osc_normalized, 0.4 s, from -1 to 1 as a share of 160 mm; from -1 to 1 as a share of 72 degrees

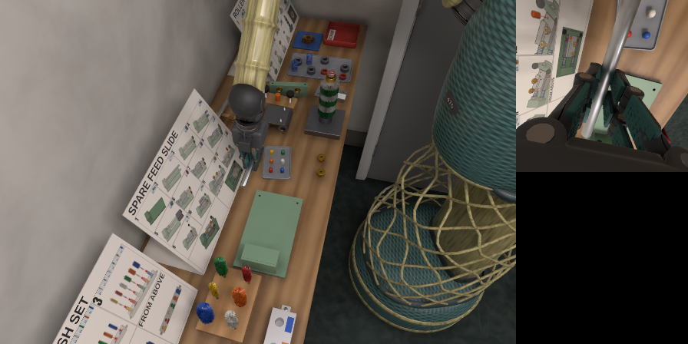R 682 -50 143, 1 0 -100, -92 39 0, 15. Base. Camera 694 617 1021, -2 -58 -82, -99 11 -5

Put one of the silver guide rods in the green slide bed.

[-0.031, 0.555, -0.346, -0.003, 0.002, 0.016, 1.00, 0.000, 0.000, 0.000]
